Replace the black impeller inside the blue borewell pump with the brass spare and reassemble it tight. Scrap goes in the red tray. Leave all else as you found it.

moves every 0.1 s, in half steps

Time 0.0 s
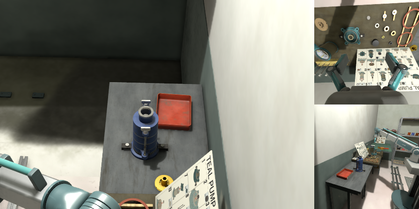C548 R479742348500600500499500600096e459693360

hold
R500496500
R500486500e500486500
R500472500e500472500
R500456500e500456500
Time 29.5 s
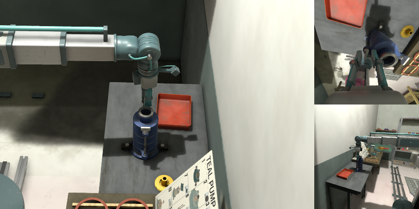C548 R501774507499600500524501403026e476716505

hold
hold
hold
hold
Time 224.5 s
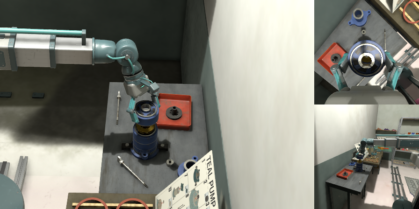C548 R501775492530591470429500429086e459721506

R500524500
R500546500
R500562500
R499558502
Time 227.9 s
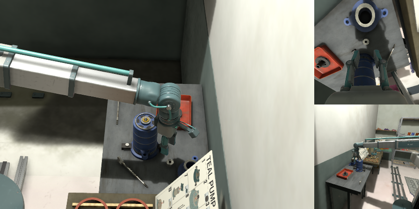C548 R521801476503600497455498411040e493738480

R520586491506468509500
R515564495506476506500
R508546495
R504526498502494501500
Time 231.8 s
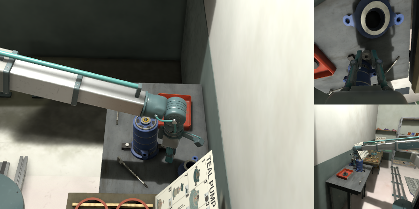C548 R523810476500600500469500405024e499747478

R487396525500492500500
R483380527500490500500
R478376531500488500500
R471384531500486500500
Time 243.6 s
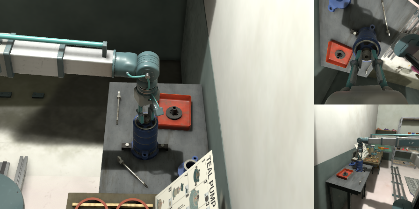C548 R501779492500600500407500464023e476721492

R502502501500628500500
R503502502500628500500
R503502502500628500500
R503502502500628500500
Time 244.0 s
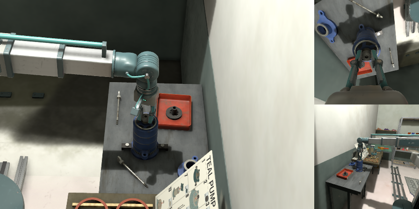C548 R500779492500600500405500531023e476721492

R503502502500626500500
R503502502500626500500
R505502503500628500500
R505502503500628500500
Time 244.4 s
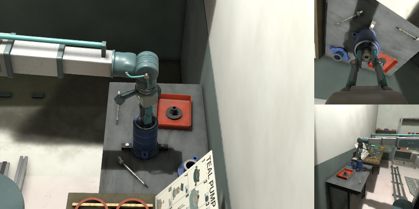C548 R500779492500600500463500593023e475721492

R506502502500628500500
R504502500500628500500
R504502500500628500500
R504502500500628500500
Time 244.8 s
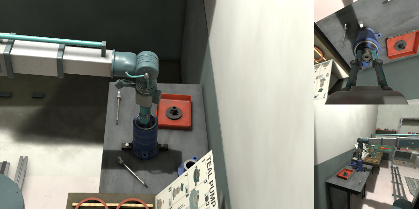C548 R500779492500600500539500592023e475721492

R504502500500626500500
R504502500500626500500
R506502499500628500500
R504502498500628500500
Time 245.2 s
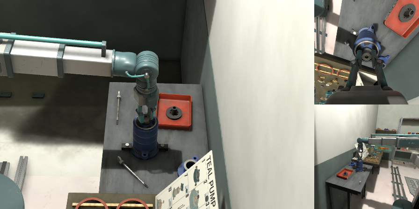C548 R500779493500600500593500538023e476721492

R504502498500628500500
R504502498500628500500
R503502499500628500500
R503502499500628500500
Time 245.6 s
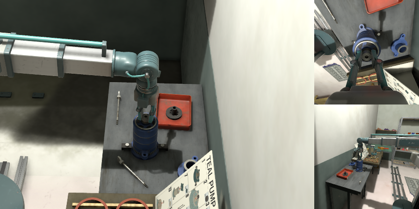C548 R501779493500600500592500462023e476721493

R501502498502626501500
R501502498502624501500
R501502498502612501500
R501502498502594501500
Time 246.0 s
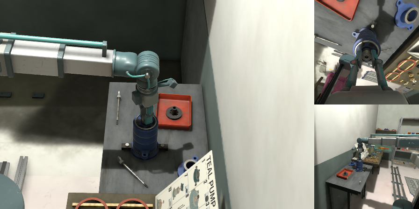C548 R501779492500600500541500409023e476721492

R500502500502560501500
hold
R500502500
hold
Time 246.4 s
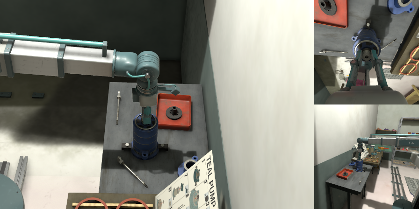C548 R501779492500600500516500401023e476721492

hold
R500502500502500501511
hold
hold
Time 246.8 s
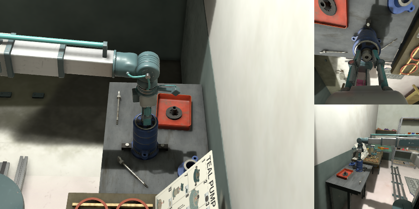C548 R501780492500600500516500401035e476721492

hold
R500500500500484500500
R500500500500458500500
R500500500500426500500
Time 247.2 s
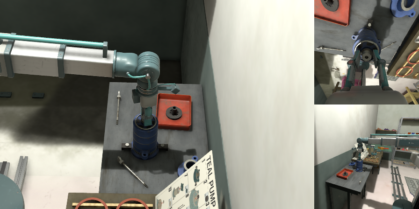C548 R501780492500600500530500405035e476721492

R500500500500398500500
R500500500500382500500
R500500500500374500500
R500500500500374500500
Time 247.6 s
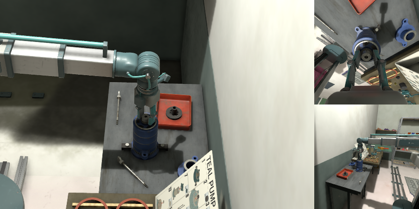C548 R501780492500600500585500447035e476721492

R500500500500372500500
R500500500500372500500
R500500500500372500500
R500500500500374500500
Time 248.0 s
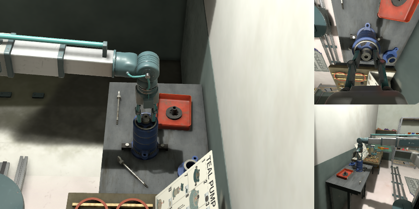C548 R501780492500600499597500523035e476721492

R500500500500374500500
R500500500500372500500
R500500500500372500500
R500500500500372500500
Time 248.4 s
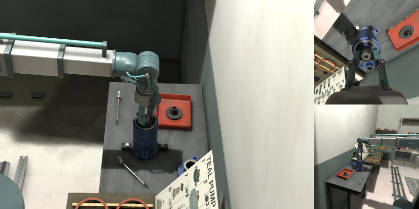C548 R501780492500600500553500585035e476721492

R500500500500374500500
R500500500500372500500
R500500500500372500500
R500500500500372500500
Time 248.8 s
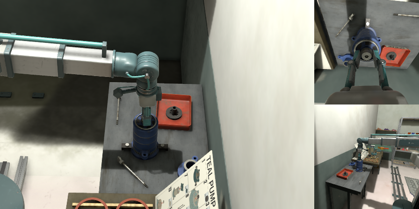C548 R501780492501600500478500598035e476721492

R500500500500374500500
R500500500500374500500
R500500500500372500500
R500500500500372500500
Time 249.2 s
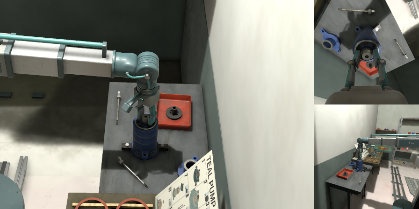C548 R501780492500600500416500554035e476721492

R500500500500372500500
R500500500500372500500
R500500500500372500500
R500500500498374499500
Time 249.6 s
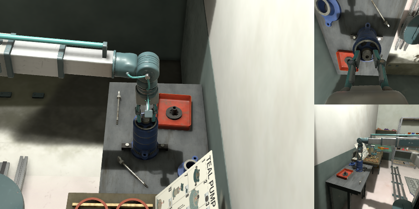C548 R501780492500600501402500479035e476721492

R500500500498374499500
R500500500500372500500
R500500500500372500500
R500500500500380500500
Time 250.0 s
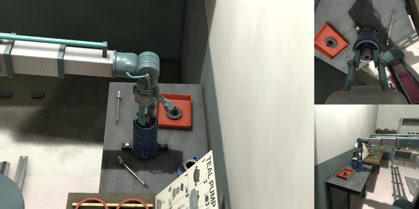C548 R501780492500600500437500422035e476721492

R500500500500396500500
R500500500500424500500
R500500500500458500500
hold
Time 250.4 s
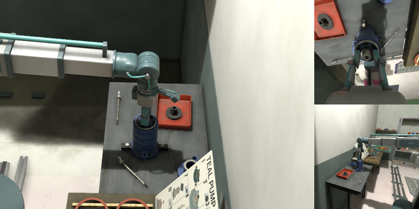C548 R501780492500600500483500401035e476721492

R500500500500496500500
R500500500500500500465
hold
hold
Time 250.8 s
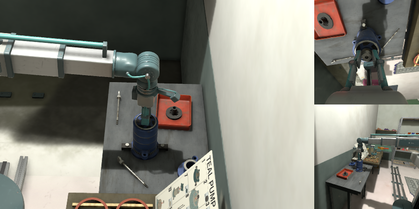C548 R501780492500600500485500401029e476721492

hold
hold
hold
R500500500500514500500
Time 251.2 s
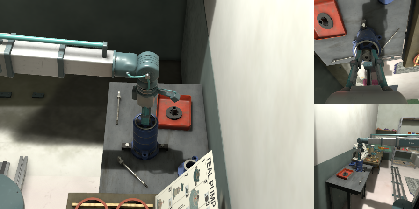C548 R501780492500600500484500401024e476721492

R500500500500542500500
R500500500500574500500
R500500500500602500500
R502500501500618500500
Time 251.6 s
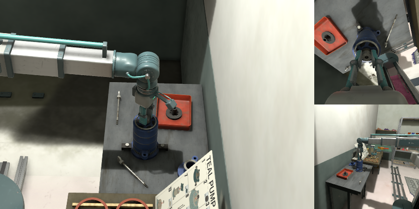C548 R501780492500600500441500419024e476721492

R501500503500624500500
R501500503500626500500
R501500503500628500500
R502500501500628500500
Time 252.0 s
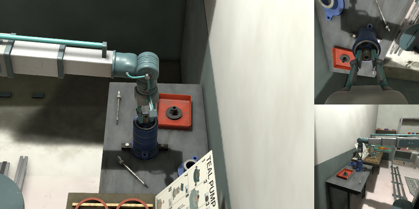C548 R501780492500600500401500483024e476721492

R502500501500628500500
R503500502500626500500
R503500502500628500500
R503500502500628500500
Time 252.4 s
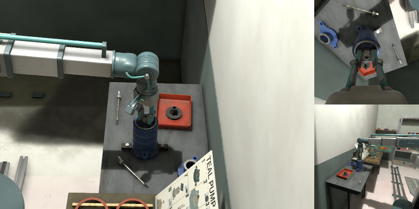C548 R500780492500600500413500549024e476721492

R503500502500628500500
R505500503500626500500
R505500503500626500500
R506500502500628500500
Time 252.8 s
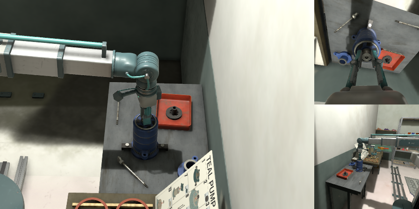C548 R500780492500600500482500598024e476721492

R504500500500628500500
R504500500500628500500
R504500500498628499500
R504500500498628499500
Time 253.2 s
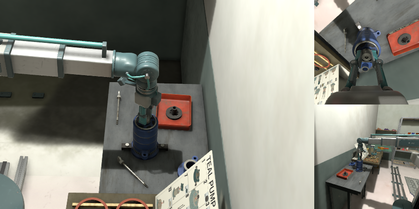C548 R500780492500600500556500583024e476721492

R504500500498628499500
R506500499498628499500
R504500498498626499500
R504500498498626499500
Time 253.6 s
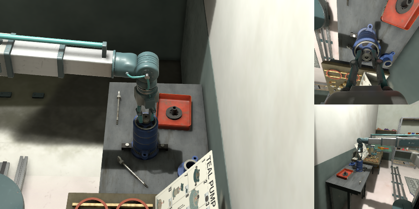C548 R500780493500600500598500519024e476721492

R504500498500628500500
R503500499500628500500
R503500499499628502500
R501500498499628502500
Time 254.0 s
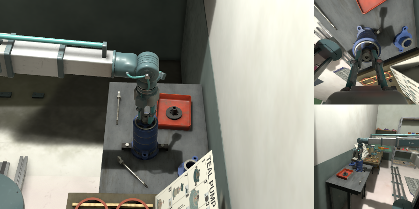C548 R501780492500600500588500453024e476721492

R501500498499628502500
R501500498500620500500
R501500498500604500500
R500500500500576500500
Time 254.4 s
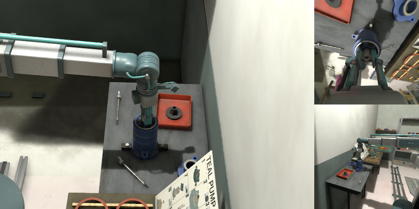C548 R501780492500600500534500406024e476721492

R500500500500542500500
hold
hold
hold
R500500500500500500510
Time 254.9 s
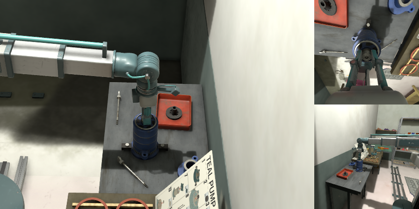C548 R501780492500600500516500401024e476721492

hold
hold
hold
R500500500500496500500
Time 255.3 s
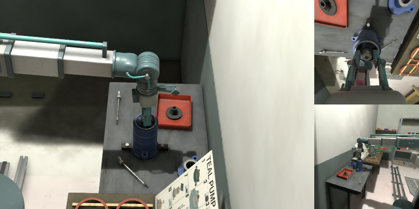C548 R501780492500600500516500401034e476721492

R500500500500472500500
R500500500500440500500
R500500500500408500500
R500500500500386500500
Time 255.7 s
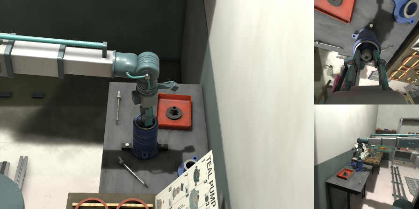C548 R501780492500600500545500411034e476721492

R500500500500374500500
R500500500500370500500
R500500500500368500500
R500500500500368500500
